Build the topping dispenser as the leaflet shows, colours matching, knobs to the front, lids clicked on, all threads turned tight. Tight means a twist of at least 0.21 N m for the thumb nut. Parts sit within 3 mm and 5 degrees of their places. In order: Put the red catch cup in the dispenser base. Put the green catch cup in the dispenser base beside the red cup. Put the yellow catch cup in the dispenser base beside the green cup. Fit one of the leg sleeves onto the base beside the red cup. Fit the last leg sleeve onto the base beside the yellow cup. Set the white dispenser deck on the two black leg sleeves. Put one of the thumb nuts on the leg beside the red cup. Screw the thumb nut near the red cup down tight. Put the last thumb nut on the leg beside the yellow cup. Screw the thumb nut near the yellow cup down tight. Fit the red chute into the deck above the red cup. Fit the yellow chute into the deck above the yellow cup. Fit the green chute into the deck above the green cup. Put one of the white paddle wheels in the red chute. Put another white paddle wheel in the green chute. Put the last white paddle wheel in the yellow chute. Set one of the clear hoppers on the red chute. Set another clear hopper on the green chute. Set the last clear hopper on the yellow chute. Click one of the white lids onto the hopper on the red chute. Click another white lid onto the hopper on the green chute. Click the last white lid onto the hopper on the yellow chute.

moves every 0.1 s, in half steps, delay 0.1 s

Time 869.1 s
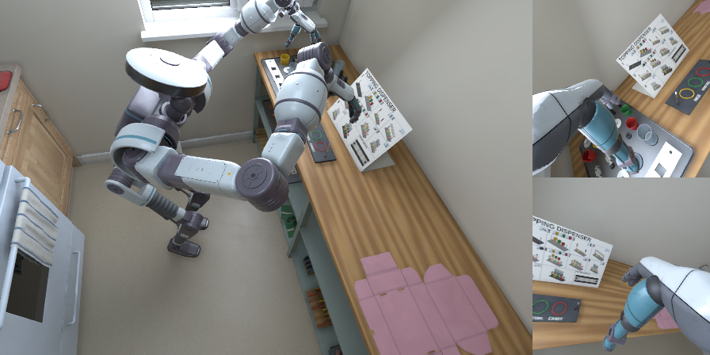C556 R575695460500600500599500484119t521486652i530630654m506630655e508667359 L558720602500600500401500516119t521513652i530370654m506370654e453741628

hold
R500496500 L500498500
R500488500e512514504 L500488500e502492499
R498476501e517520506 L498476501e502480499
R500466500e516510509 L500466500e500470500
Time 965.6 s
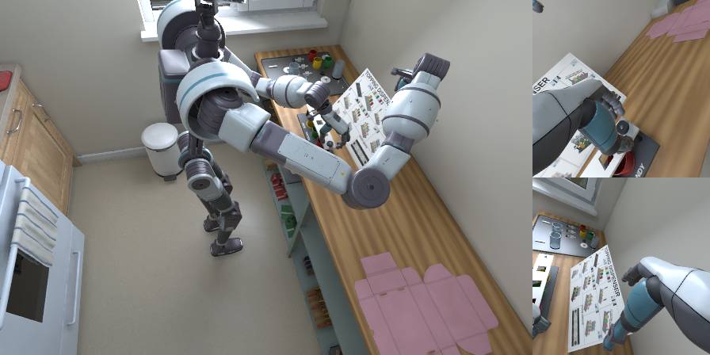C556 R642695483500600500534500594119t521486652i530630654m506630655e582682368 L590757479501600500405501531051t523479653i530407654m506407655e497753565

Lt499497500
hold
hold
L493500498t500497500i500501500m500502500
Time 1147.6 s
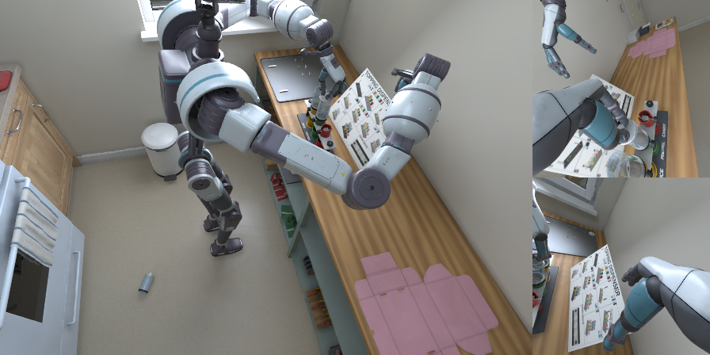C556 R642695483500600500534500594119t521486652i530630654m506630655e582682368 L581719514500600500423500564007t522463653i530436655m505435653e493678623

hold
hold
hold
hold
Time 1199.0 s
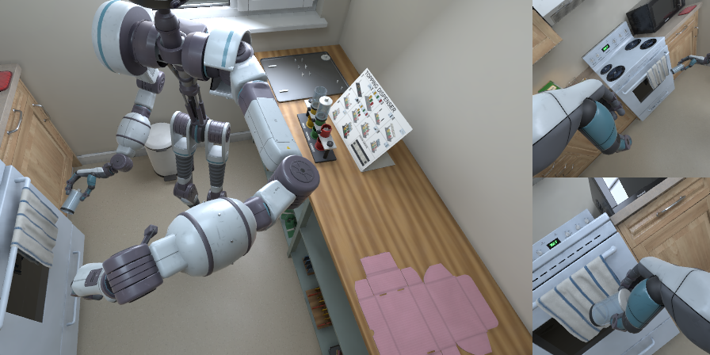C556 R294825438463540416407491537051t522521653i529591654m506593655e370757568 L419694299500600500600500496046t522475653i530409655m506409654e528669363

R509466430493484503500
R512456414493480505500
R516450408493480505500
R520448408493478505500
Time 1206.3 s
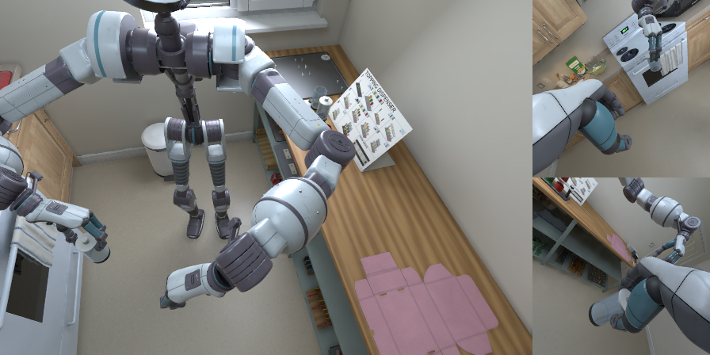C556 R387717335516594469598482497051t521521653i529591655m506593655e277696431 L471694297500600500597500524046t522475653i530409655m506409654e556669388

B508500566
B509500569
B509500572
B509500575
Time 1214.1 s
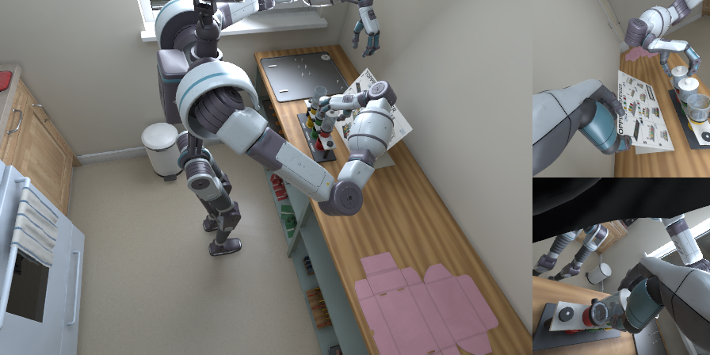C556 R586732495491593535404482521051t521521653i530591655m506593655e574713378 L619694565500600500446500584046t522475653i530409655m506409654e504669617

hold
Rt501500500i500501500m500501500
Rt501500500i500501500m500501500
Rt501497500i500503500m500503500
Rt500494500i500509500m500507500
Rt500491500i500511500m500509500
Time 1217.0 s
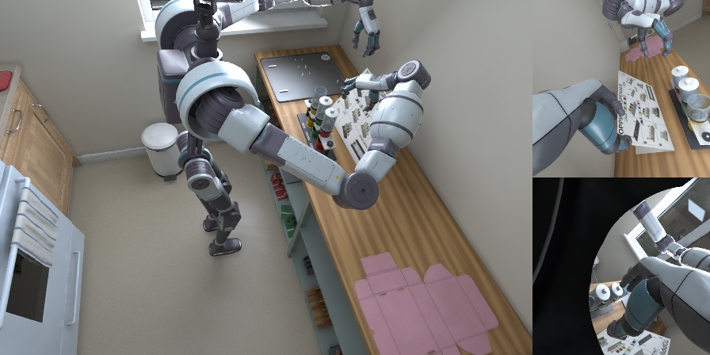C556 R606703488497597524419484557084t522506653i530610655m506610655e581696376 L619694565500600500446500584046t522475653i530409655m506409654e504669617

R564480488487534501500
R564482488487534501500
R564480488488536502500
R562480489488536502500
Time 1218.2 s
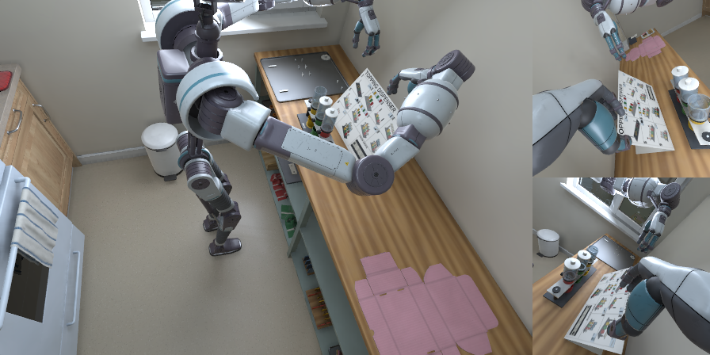C556 R642692481499600500472500596084t522506653i530610655m506610655e586679378 L619694565500600500446500584046t522475653i530409655m506409654e504669617

hold
L500500517500492500500t500499500i500503500m500501500
L499506535500484500500t500496500i500506500m500504500
L495526560500476500500
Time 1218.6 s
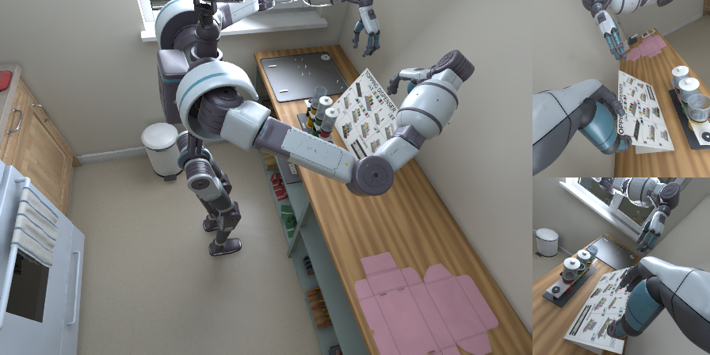C556 R641692480500600500472500596084t522506653i530610655m506610655e586679378 L619694566500600500444500583046t522475653i530409655m506409654e503669618

L496546579500468500500t500496500i500505499m500504500
L495558588500462500500t500496500i500503500m500504500e447516529
L495558588499462498500t500496500m500504500e446514527
L497558585499462498500t499500500i500499500m500499500e449514524
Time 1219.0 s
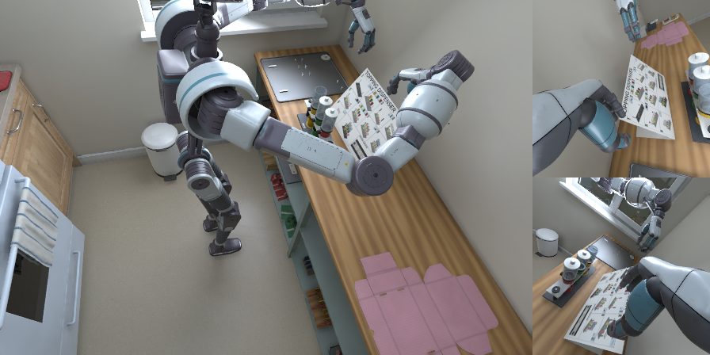C556 R641693481500600500472500596084t522506653i530610655m506610655e586680378 L619702581499600500427500569036t522471653i530416654m506414654e495672623

L497558585502462499500t500496499i500503499m500501500
L497560585502462499500t500499500i500501500
L497558585502462499500t500498500i500501500m499500500
L497560585500462500500t500495499i500503499m500501499
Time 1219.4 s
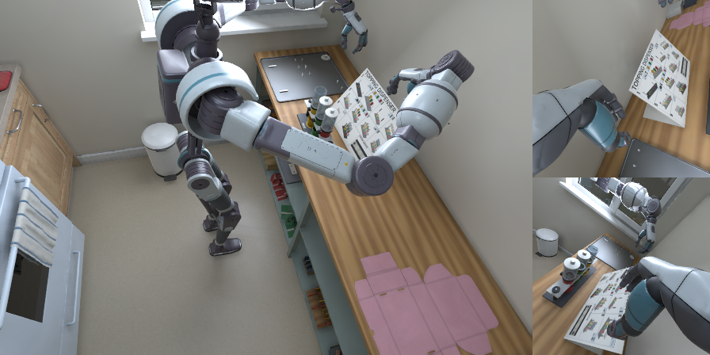C556 R641693480500600500472500596084t522506653i530610655m506610655e586680378 L618715599500600500411500546031t522468653i530418654m506416654e485675627

L495560586500462500500t501490498i500507498m500503499
L497560585502462499500t500501500i500499500m500499500e473510508
L497560585502462499500t500499500i500499500m500500501e477508507
L497558585501462497500t499506501i500495501e482510505
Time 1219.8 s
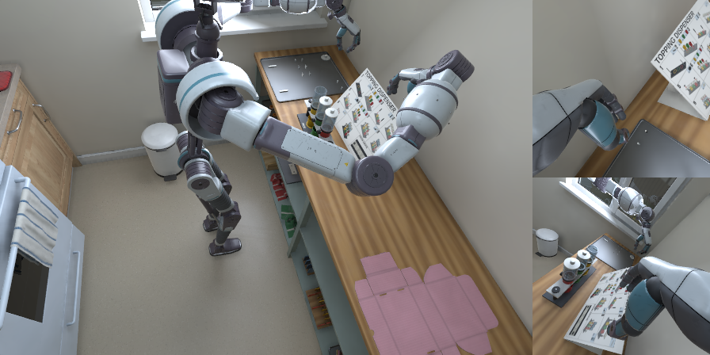C556 R641692481500600500472500596084t522506653i530610655m506610655e586680378 L617728617499600499402499519022t522461652i530422653m506417653e479678629

L497560587502462499500
L497560587502462499500i500498501
L497560585502462499500
L497560585502462499500
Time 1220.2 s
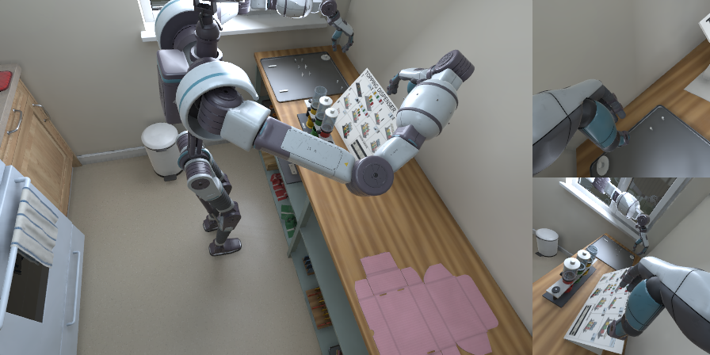C556 R641692480500600500472500596084t522506653i530610655m506610655e586679378 L617740636500600499400499491030t521467653i530417654m506416654e477681629

L497560585502462499500
L498560584502462499500e516514492
L498560584502462499500e521514488
L498560584502462499500e528518485
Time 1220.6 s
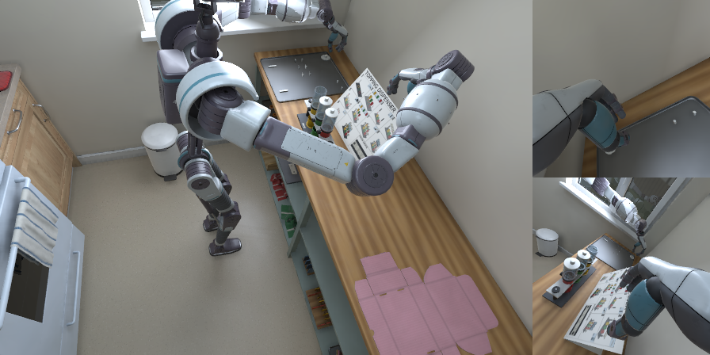C556 R641692481500600500472500596084t522506653i530610655m506610655e586680378 L616753654500600499407499464030t521467653i530417655m506416654e479685627

L498560584502462499500
L498562582503462501500
L498560578504464500500
L499552558504472499500
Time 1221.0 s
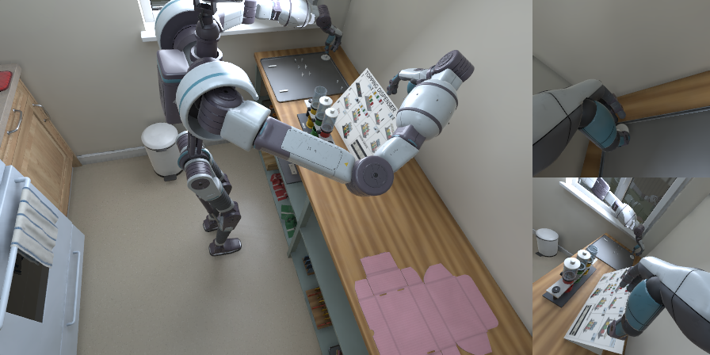C556 R641693481500600500472500596084t522506653i530610655m506610655e586680378 L615766672500600499420499439030t521467653i530417655m506416654e486689623

L499544535502482499500
L501524514
hold
hold
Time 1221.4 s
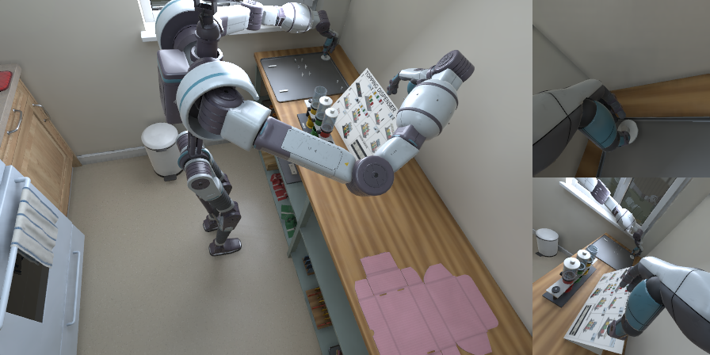C556 R641693481500600500472500596084t522506653i530610655m506610655e586680378 L615775681500600499430499429030t521467653i530417655m506416654e493693619

hold
L498514501500498500500
L497528503
L497536503
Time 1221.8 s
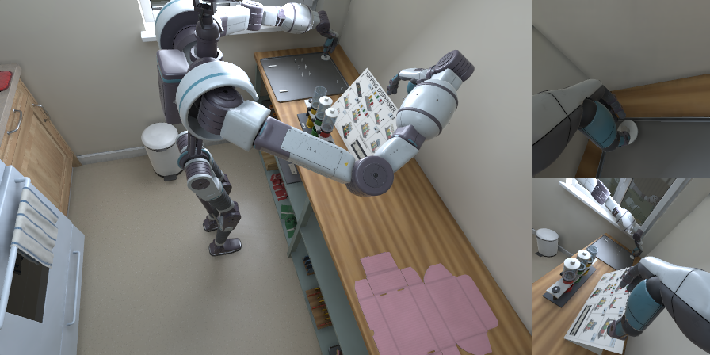C556 R641692480500600500472500596084t522506653i530610655m506610655e586679378 L615775681500600500430500428030t521467653i530417655m506416654e493694618

L499530503
L500518500
hold
hold
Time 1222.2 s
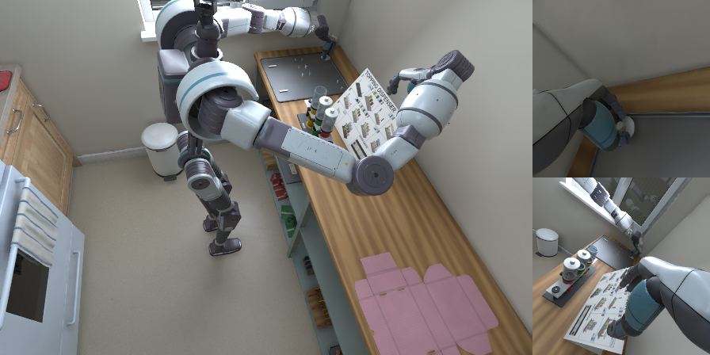C556 R641692481500600500472500596084t522506653i530610655m506610655e586679378 L615781681501600499431500428030t521467653i530417655m506417654e495697616

L500504500501500502500t500499500i500502500m500501500
Lt500496500i500505500m500505500
Lt500499500
Lt500501500i500505500m500505500
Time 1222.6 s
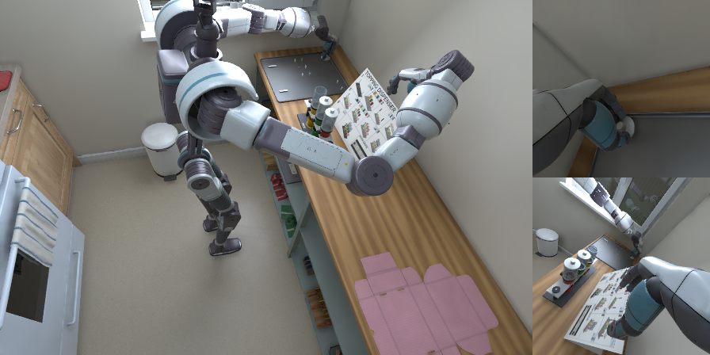C556 R641692480500600500472500596084t522506653i530610655m506610655e586680378 L615781681500600500431500428029t521467653i530418655m506418654e495697616

Li500505500m500505500
Li500506500m500505500
Li500506499m500505500
Li500507499m500505500
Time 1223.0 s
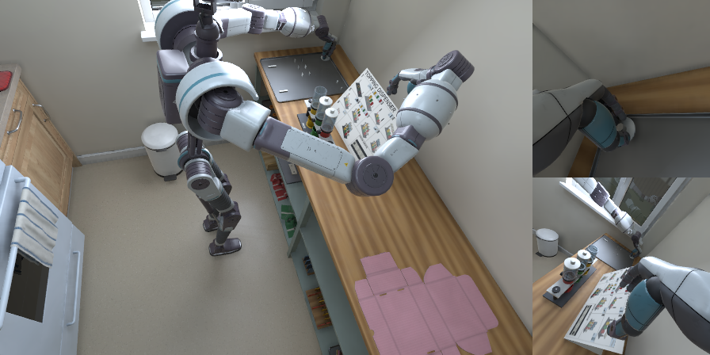C556 R641693480500600500472500596084t522506653i530610655m506610655e586680378 L615781681500600500431500428024t521468653i530423655m506425654e495697616

Li500506500m500505500
Lm500505500
L500504500i500505500m500505500
Li500506500m500505500
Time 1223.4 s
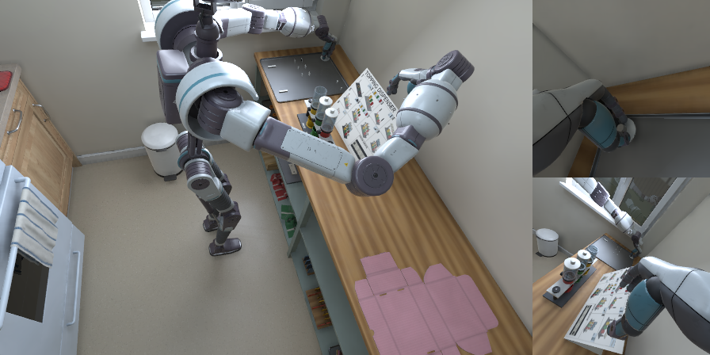C556 R641693480500600500472500596084t522506653i530610655m506610655e586680378 L615781681500600500431500428017t521468653i530430655m506431654e495697616

Lt501494500i500504499m500501500
Lt501488498i500506497m500502498
L498502501t501485497i500507497m500503498
L499486498500502500500
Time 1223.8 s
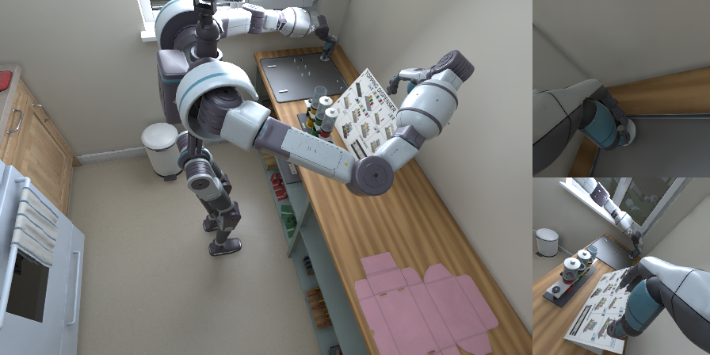C556 R641692480500600500472500596084t522506653i530610655m506610655e586680378 L615781681500600500431500428010t521465653i530436654m506434654e495697616

L498468490500504500500i499506498e476478520
L491452461500512500500t500494499i499504499e448470537
L480448426500518500500e425472544
L475452407500522500500t500492498i500505498
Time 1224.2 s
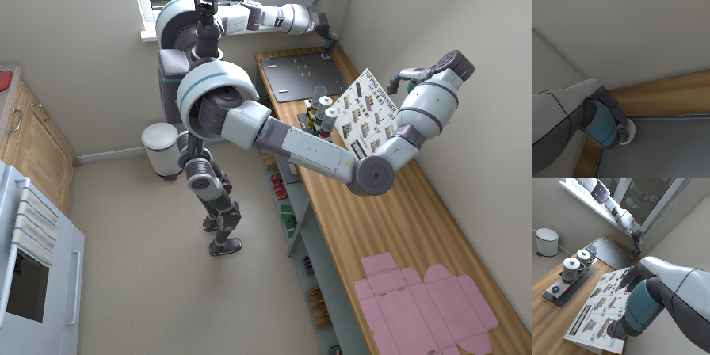C556 R642692481500600500472500596084t522506653i530610655m506610655e586680378 L614775678500600500428500431007t522462653i530436654m506434654e489693621

L475452402498524501500t501490498i500506498m501504498
L474458401498524501500
L476460400496524501500
L476458400496524501500m500505498e454478520
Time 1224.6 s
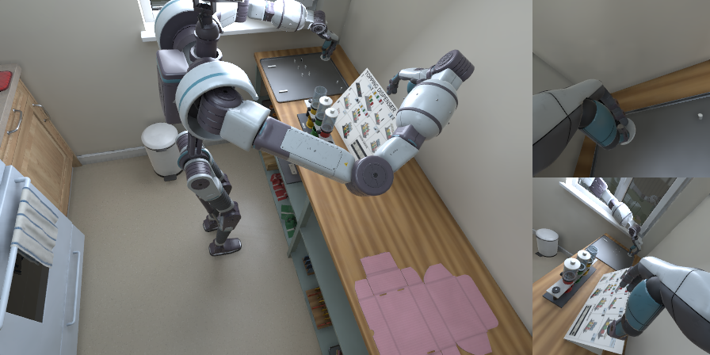C556 R641692480500600500472500596084t522506653i530610655m506610655e586680378 L608765658500600502417501444007t522463653i530437654m506434654e474689628

L476456400496524501500e461476515
L474456401498524501500e465478514
R500500500 L477454402498522501500e470480512
L474460401496522501500
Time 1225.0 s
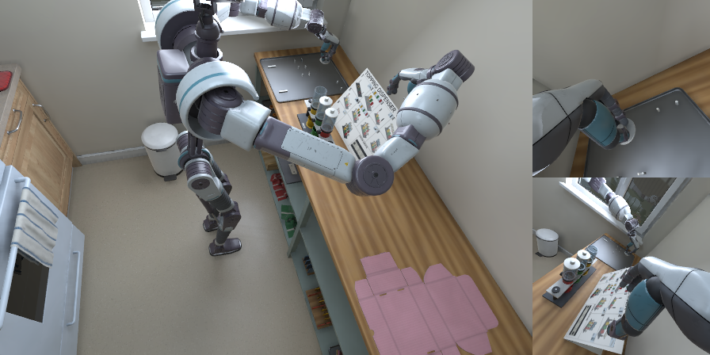C556 R641692481500600500472500596084t522506653i530610655m506610655e586679378 L603756637501600501409501459006t522462653i530437654m506434654e464684632

L477458402496524501500
L477456402498524501500
L476456400498524501500
L476456400499524503500
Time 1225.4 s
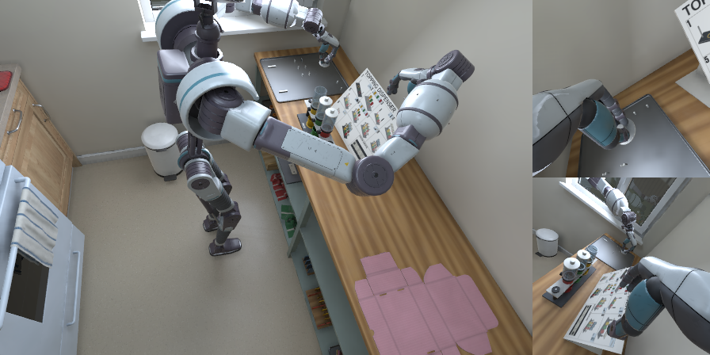C556 R642692481500600500472500596084t522506653i530610655m506610655e586680378 L598747616501600501403501474006t522462653i530437654m506434654e459681634

L477456402499524503500e499482503
L477456402498524501500e501482502
L477456402498524501500e504486500
L476458400498524501500e511490500
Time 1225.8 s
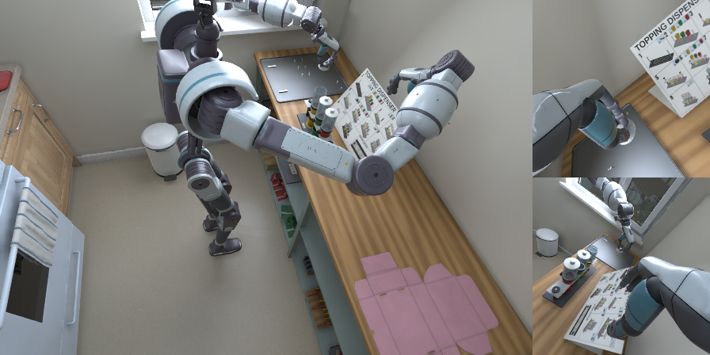C556 R642692481500600500472500596084t522506653i530610655m506610655e586679378 L593737595501600501400501491006t522462653i530437654m506434654e458678634

L477456402498524501500
L477454402498522501500
L477454402499522503500
L476454400499524503500
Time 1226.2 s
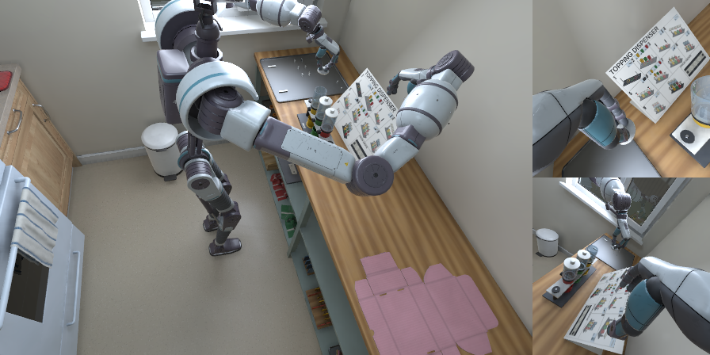C556 R641693481500600500472500596084t522506653i530610655m506610655e586680378 L587728574501600501400501508006t522462653i530437654m506434654e460676634

L476458400498524501500e534488493
L477458402498524501500e536486493
L477458402498524501500e543488490
L476468400498522501500
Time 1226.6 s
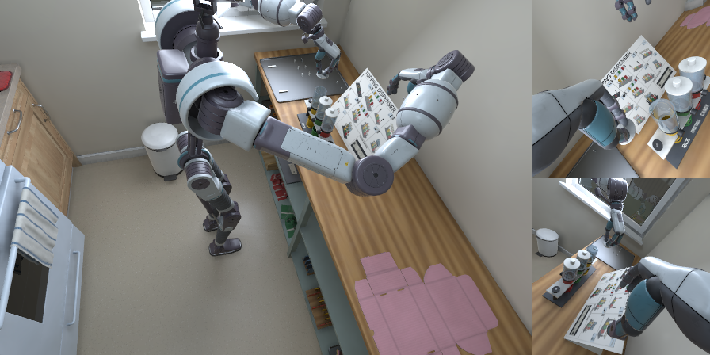C556 R641692481500600500472500596084t522506653i530610655m506610655e586679378 L582719553501600501403500525006t522462653i530437654m506434654e467674633

L477484402498522501500t499492498i499504498m500504498
L483508429500516500500t499493498
L491526461500510500500t499494498i500503498m501503498
L495524487t500492498i500504498m501504498
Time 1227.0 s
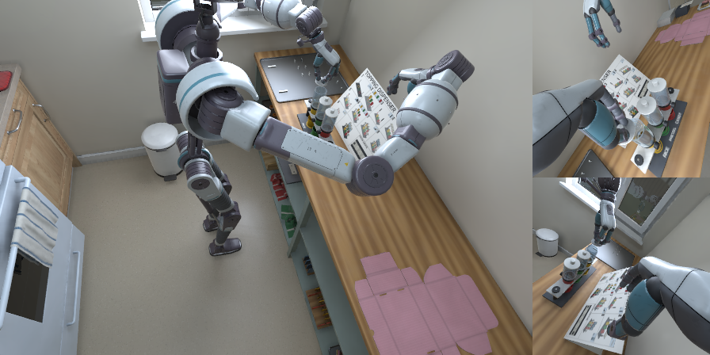C556 R642692480500600500472500596084t522506653i530610655m506610655e586679378 L577715534501600501408500539007t521463653i530436654m505434654e476675630

L499508498498502501500t500493499i500503499m501503499
hold
L500500500
L500502500
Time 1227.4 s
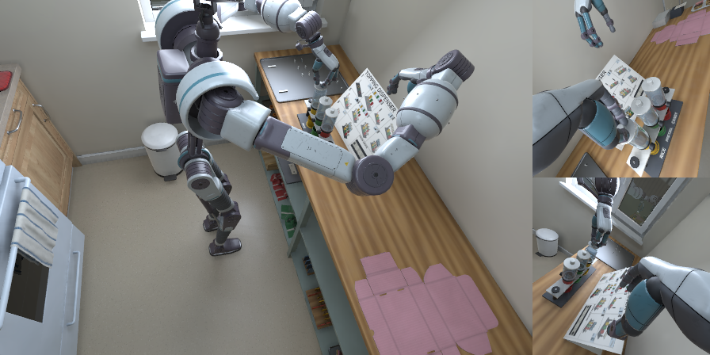C556 R641692481500600500472500596084t522506653i530610655m506610655e586679378 L577718532500600500409500541007t521463653i530436654m506434655e477676630

L505510496501500504500
L510518492502500506500
L508520493
L505516496
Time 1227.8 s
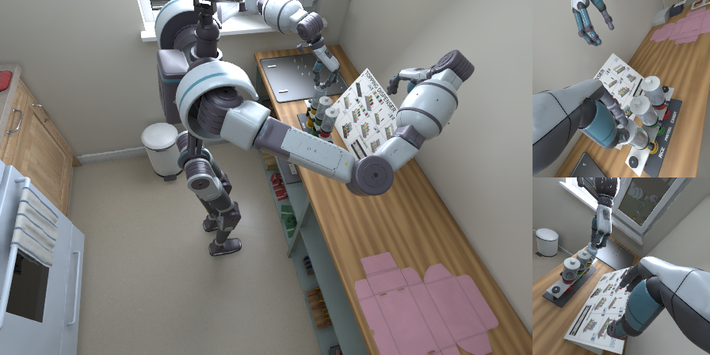C556 R641692481500600500472500596084t522506653i530610655m506610655e586680378 L578720532498600501409498541007t521463653i530436654m506433655e479677629

L500516500
L498516501
L498518501
L500526500t500492498m500505498
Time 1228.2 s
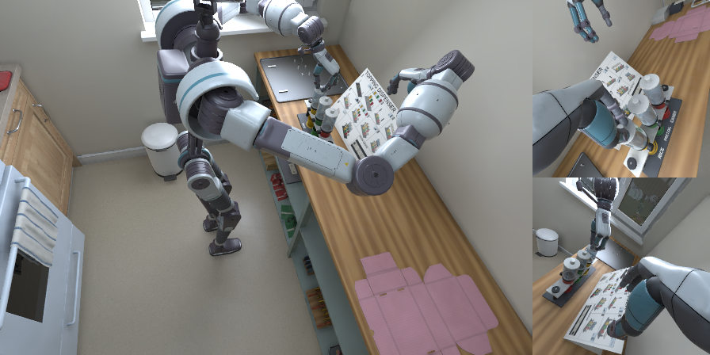C556 R641692481500600500472500596084t522506653i530610655m506610655e586679378 L578723531498600501409498541007t521463653i530436654m506434655e480678628

L501532502t501490497i500505498m500504498e496506501
L501534502t501489497
L501526502
L499514503
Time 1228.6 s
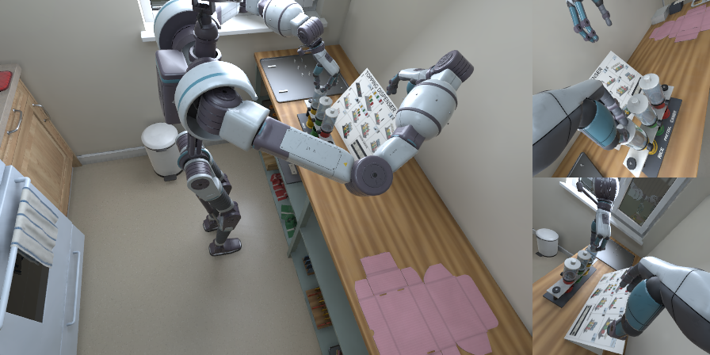C556 R641693480500600500472500596084t522506653i530610655m506610655e586680378 L578723531498600501409498541007t521463653i530437654m506434654e480678628

L499504503
L499494503
L499492503
Li499505498
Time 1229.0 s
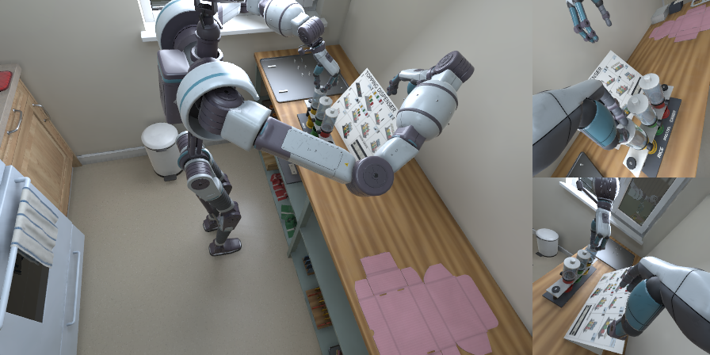C556 R642693481500600500472500596084t522506653i530610655m506610655e586680378 L578723531497600501409497541006t521462653i530437654m506434654e480678629

hold
Lt500494499i499503499m500503499
hold
L502502499
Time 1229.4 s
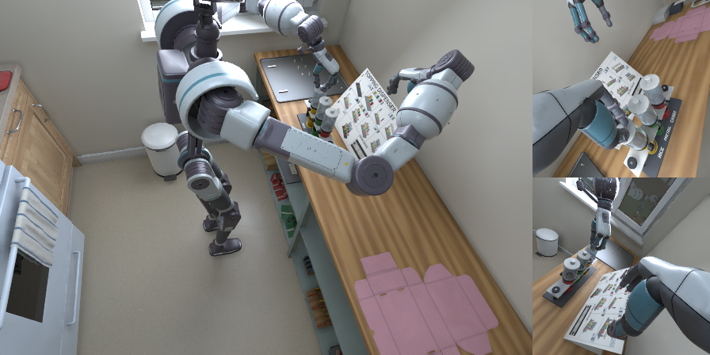C556 R641692480500600500472500596084t522506653i530610655m506610655e586679378 L578722531498600501409498541007t521462653i530437654m506434654e480677629

L500506500
L500508500t500495499i500503499
Lt500498500i500501500m500501500
Lt500501500i500499500m500499500
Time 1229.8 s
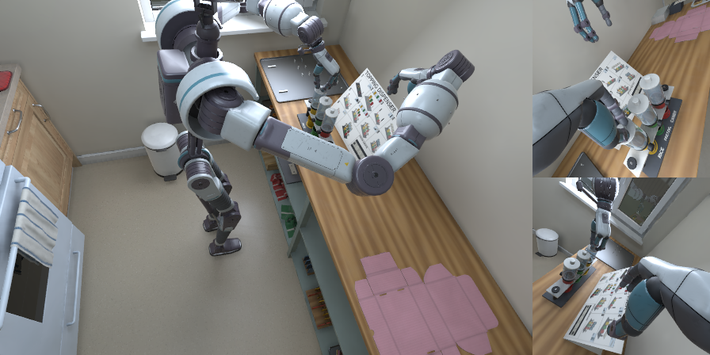C556 R642692481500600500472500596084t522506653i530610655m506610655e586679378 L578723531498600501409498541007t521463653i530436654m506434655e480678629

L500504500
Lt500501500i500499500m500499500
Lt500501500i500498500m500498500
Lt500503500i500496500m500496500
Lt500507500i500489500m500489500
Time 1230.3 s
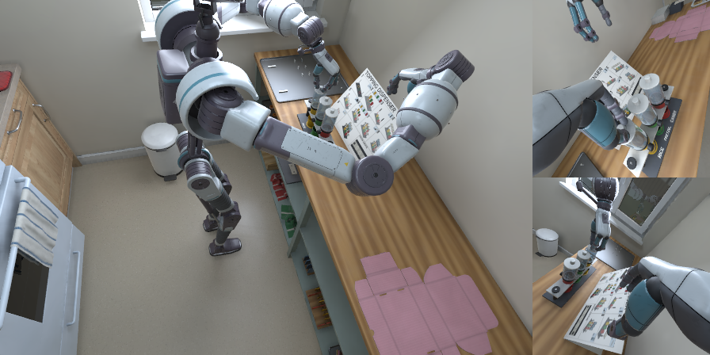C556 R641692481500600500472500596084t522506653i530610655m506610655e586679378 L578723531498600501409498541011t521464653i530434654m505432654e480678629

Lt500511500i500482500m500484500
Lt500514499i500478500m500482500
Lt500515499i500477499m501481499
Lt500508500i500480499m501484499
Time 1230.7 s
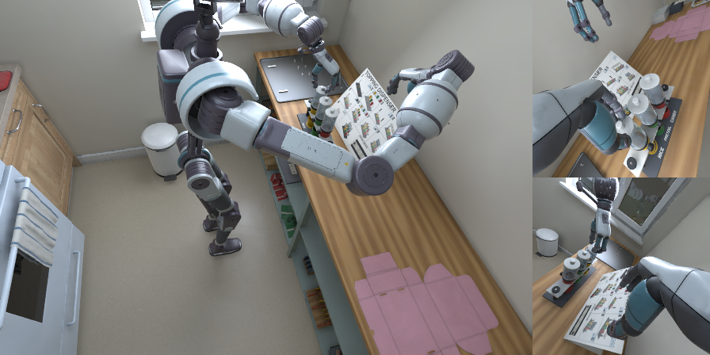C556 R641692481500600500472500596084t522506653i530610655m506610655e586680378 L578723531498600501409498541042t521477653i530415654m506414654e480678629

Lt500501501i500493501m501488500
Lt500497501i500503502m500496501
Lt500495500i500507501m499505501
Lt500496500m499507501
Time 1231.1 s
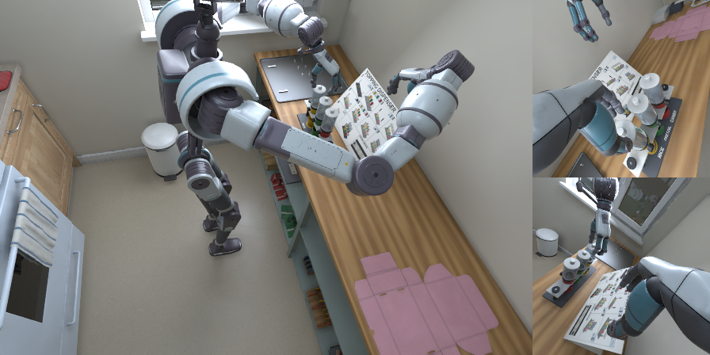C556 R641692481500600500472500596084t522506653i530610655m506610655e586680378 L578724531498600501409498541057t521480653i530405655m506401654e480678629

Lt500497500i500503500m500506500
Lt500497500m500503500
hold
hold
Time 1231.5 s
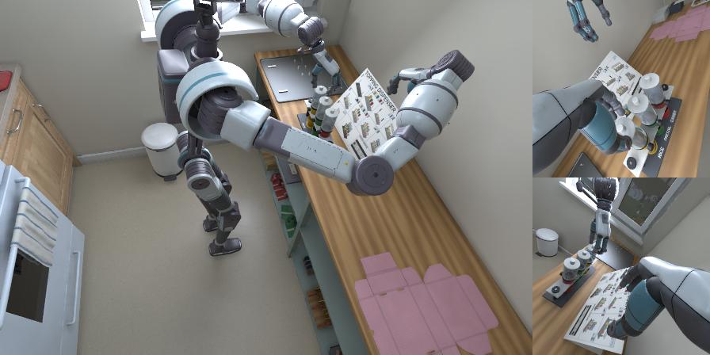C556 R641692481500600500472500596084t522506653i530610655m506610655e586679378 L578724531498600501409498541047t521476653i530409655m506408654e480678629

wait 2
L500498500
L500484500
L500468500t500502500i500498500m500498500
L500446500t500505500i500494500m500494500
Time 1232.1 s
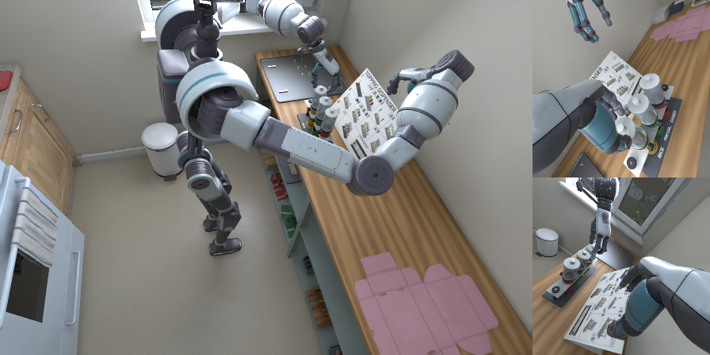C556 R641693481500600500472500596084t522506653i530610655m506610655e586680378 L578722531498600501409498541046t521475653i530409655m506409654e480677629

L497436499500502500500t500507500i500493500m500493500
L483446496500514500500t500505500
L467466491500528500500
L455482490499534498500e472486511
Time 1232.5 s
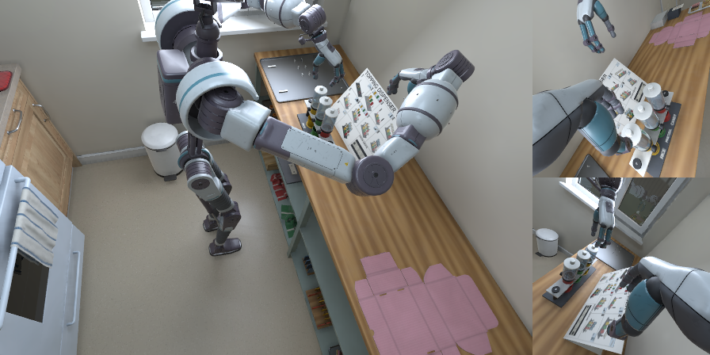C556 R642692480500600500472500596084t522506653i530610655m506610655e586679378 L577711531498600501411498545059t521481653i530403655m506402654e480673629

L451494489497536499500
L447500491498536501500
L446504489498536501500
L448504488498536501500
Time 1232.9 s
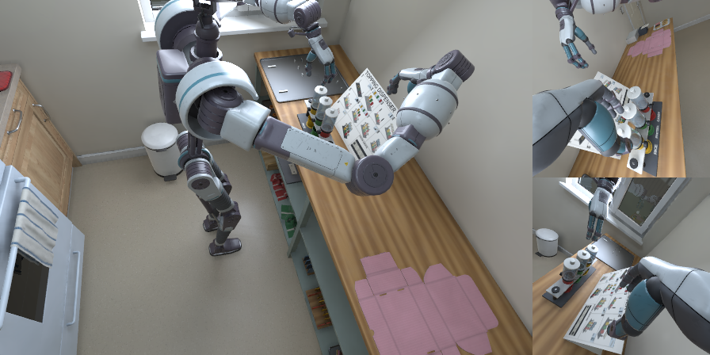C556 R641692481500600500472500596084t522506653i530610655m506610655e586679378 L567708529500600501425499566060t521482653i530402655m506402654e474671631

L449504490498536501500
L449508490500536500500
L451512489500534500500t500496500i500502500m500502500
L462516491499526503500t500493500i500505500m500505500
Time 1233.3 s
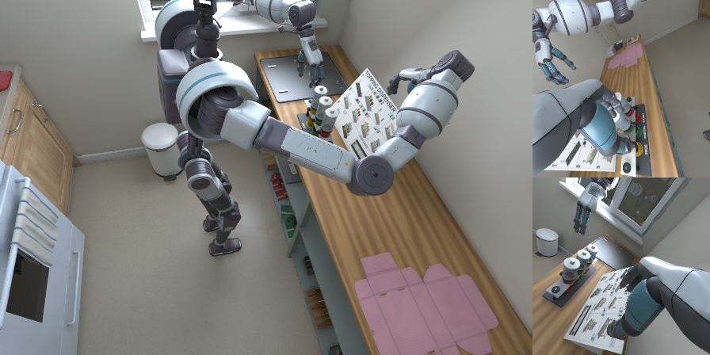C556 R642692481500600500472500596084t522506653i530610655m506610655e586679378 L556709526501600501445500584060t521482653i530402655m506402654e468672633

L476518494499516503500i500505500
L489512498i500505500m500505500
Li500502500m500501500
L500500500t500494499i500504499m500502499
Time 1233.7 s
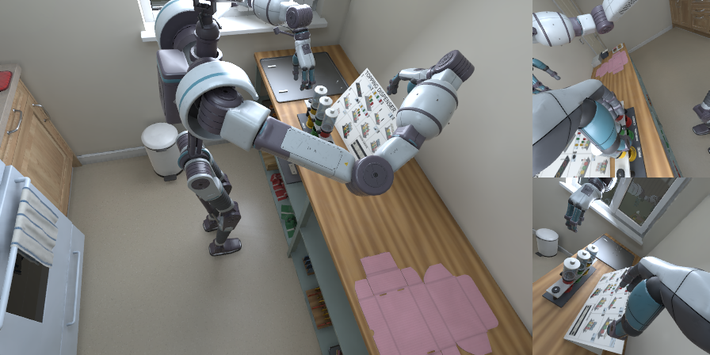C556 R641693481500600500472500596084t522506653i530610655m506610655e586679378 L550712525500600500457500590048t521476653i530407655m506407654e466674633

Lt500501500i500501500m500500501
L500498500t500501500m500501500
L500480500e501484502
L500458500m500501500e505476502
